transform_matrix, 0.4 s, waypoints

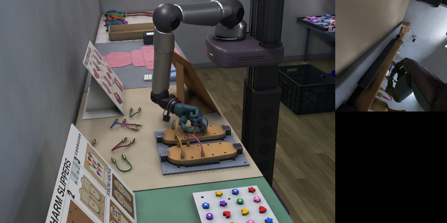R 267 284 51, 2 94 -34, -100 0 -5, 1, tips 19 35 106, 19 56 109, 6 45 62, -10 43 55, -22 42 51. Base. Camera 495 1451 689, -10 -90 -42, -99 13 -4
matrix: 0.045 -0.999 0.017 0.267 -0.339 0.001 0.941 0.284 -0.940 -0.048 -0.338 0.051; gripper: 0.001; thumb: 0.019 0.035 0.106; index: 0.019 0.056 0.109; middle: 0.006 0.045 0.062; ring: -0.010 0.043 0.055; little: -0.022 0.042 0.051
base: 0.000 0.000 0.000

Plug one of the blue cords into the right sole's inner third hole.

matrix: 0.045 -0.999 0.018 0.267 -0.340 0.001 0.940 0.281 -0.939 -0.048 -0.340 0.047; gripper: 0.000; thumb: 0.022 0.053 0.095; index: 0.023 0.040 0.098; middle: 0.006 0.045 0.063; ring: -0.010 0.044 0.055; little: -0.021 0.041 0.051
